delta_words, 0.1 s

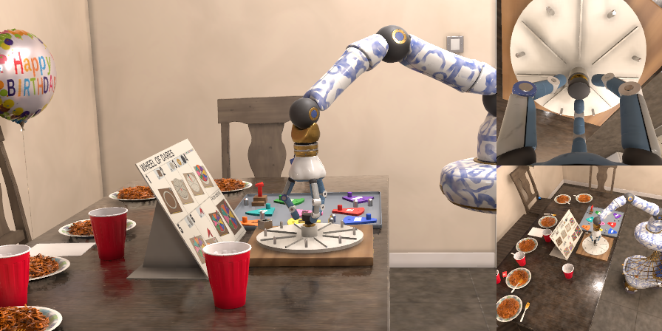R 128 443 1932, 1 100 1, 97 0 -23, 46, tips 0 -31 146, 26 15 147, -27 15 146. Base. Camera 1292, -1 16 99, 100 5 0

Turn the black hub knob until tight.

R up 1 tipaway 0 close 1t500500499i500500500m500500500 B500500500
